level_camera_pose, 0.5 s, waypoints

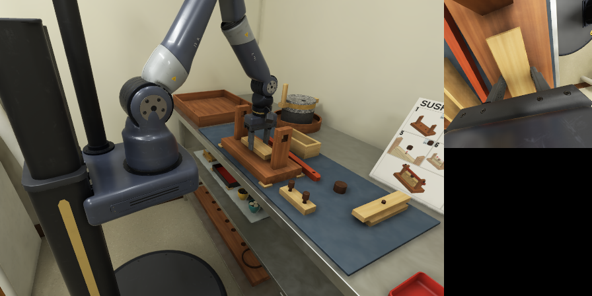R 143 403 817, 0 100 0, -90 0 -45, 53. Base. Camera 471, 1 46 89, 100 -2 0
R536601454500600500410500455053 B500500500

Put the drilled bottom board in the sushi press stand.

R536603454500600500410500456044
